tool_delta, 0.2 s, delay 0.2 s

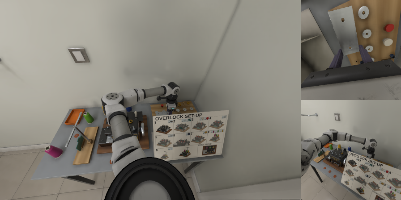R 141 638 476, 1 100 -9, -6 9 99, 49. Base. Camera 715, 0 72 69, 100 0 0

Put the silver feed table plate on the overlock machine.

R535476406496502525490 B500500500
